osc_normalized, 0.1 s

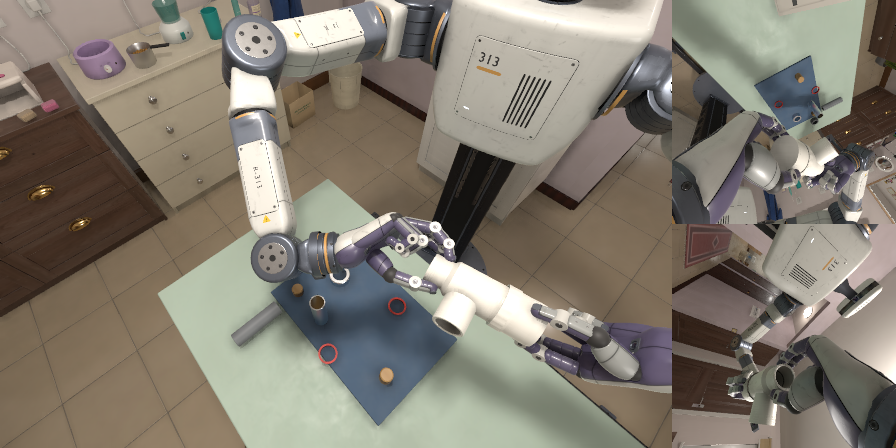R 490 44 1122, 2 100 -2, -96 3 28, 32, tips 14 22 125, 24 70 125, 6 69 125, -10 43 56, -22 42 51. L 491 170 1121, 0 -100 0, 0 0 100, 47, tips 16 -15 124, 23 -78 125, 6 -77 125, -10 -43 56, -22 -42 51. Base. Camera 720 55 1529, -44 -35 -83, -57 82 -4

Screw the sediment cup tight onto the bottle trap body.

[0.003, 0.000, 0.000, 0.002, 0.329, -0.004, 0.63, 0.000, 0.000, 0.000, 0.000, 0.000, 0.000, 0.000, 0.000, 0.000, 0.000, 0.000, 0.000, 0.000, 0.000, 0.000, 0.000, 0.000, 0.000, 0.000, 0.000, 0.000, 0.32, 0.000, 0.000, 0.000, 0.000, 0.000, 0.000, 0.000, 0.000, 0.000, 0.000, 0.000, 0.000, 0.000, 0.000, 0.000, 0.000, 0.000, 0.000]
